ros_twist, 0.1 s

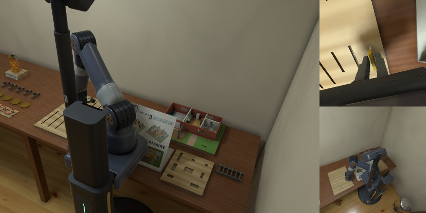R 211 354 38, 0 0 -100, 2 -100 0, 16. Base. Camera -732 -497 1062, 76 30 -57, 42 -90 8

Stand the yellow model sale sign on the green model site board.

twist: {linear: {x: 0.001, y: -0.003, z: -0.005}, angular: {x: 0.00, y: 0.00, z: 0.00}}
gripper: {position: 0.016}
cmd_vel: {linear: {x: 0.000, y: 0.000}, angular: {z: 0.00}}
